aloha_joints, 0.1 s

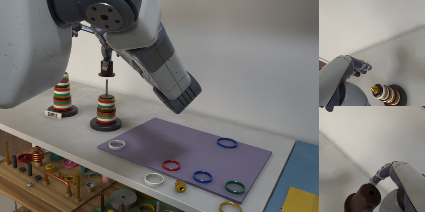R joints 46 20 -49 103 9 -77 57, 641 -47 243, 32 14 -94, 95 -3 32, 69, tips 16 16 107, 22 68 127, 4 131 118, -15 128 112, -32 110 97. L joints 83 31 -72 94 53 -86 58, 640 109 338, 0 0 -100, -100 0 0, 96, tips 15 12 123, 21 -106 124, 4 -106 125, -13 -107 122, -28 -104 102. Torso joints 802. Base. Camera -427 -375 468, 94 11 -32, 14 -99 7
[1.454, 0.548, -1.258, 1.641, 0.929, -1.493, 1.016, 1.00, 0.015, 0.012, 0.123, 0.021, -0.106, 0.124, 0.004, -0.106, 0.125, -0.013, -0.107, 0.122, -0.028, -0.104, 0.102, 0.801, 0.354, -0.862, 1.796, 0.148, -1.336, 0.989, 0.72, 0.016, 0.016, 0.107, 0.022, 0.068, 0.127, 0.004, 0.131, 0.118, -0.015, 0.128, 0.112, -0.032, 0.110, 0.097, 0.802, 0.000, 0.000, 0.000]

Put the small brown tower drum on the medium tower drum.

[1.454, 0.548, -1.258, 1.642, 0.929, -1.494, 1.016, 1.00, 0.015, 0.012, 0.123, 0.021, -0.106, 0.124, 0.004, -0.106, 0.125, -0.013, -0.107, 0.122, -0.028, -0.104, 0.102, 0.781, 0.360, -0.864, 1.796, 0.138, -1.317, 0.997, 0.56, 0.016, 0.017, 0.107, 0.021, 0.061, 0.125, 0.004, 0.131, 0.119, -0.015, 0.128, 0.112, -0.032, 0.110, 0.097, 0.802, 0.000, 0.000, 0.000]
